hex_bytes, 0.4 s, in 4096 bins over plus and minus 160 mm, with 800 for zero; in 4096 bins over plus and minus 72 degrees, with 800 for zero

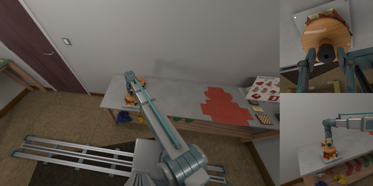R -85 742 565, 0 100 0, 93 0 -36, 46. Base. Camera 899, 0 80 60, 100 0 0

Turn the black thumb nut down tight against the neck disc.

800800800800800781F09800800800
